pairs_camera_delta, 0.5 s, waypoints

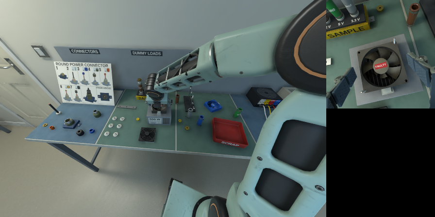R -23 -27 663, 2 19 98, 100 2 -3, 107. Camera 590, 0 -69 -72

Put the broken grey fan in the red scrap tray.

position x=+0 y=+15 z=+17 rotation rx=-0.2 ry=-0.1 rz=+0.0
